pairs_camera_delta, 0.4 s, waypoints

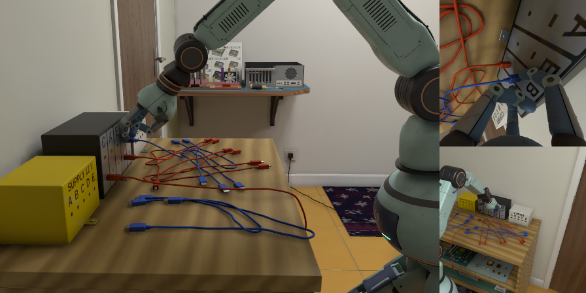R -211 -23 1033, -58 75 33, -78 -62 4, 32, tips 0 28 102, 19 10 146, -20 11 146. Base. Camera 1160, -1 -96 -26

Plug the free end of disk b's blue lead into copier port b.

position x=+15 y=-21 z=-9 rotation rx=+0.3 ry=-4.4 rz=-2.7 grip=+1 thumb thumb_x=+0 thumb_y=+0 thumb_z=+0 index index_x=+0 index_y=+0 index_z=+0 middle middle_x=+0 middle_y=+0 middle_z=+0 | base forward=+0 left=+0 turn_left=+0.0
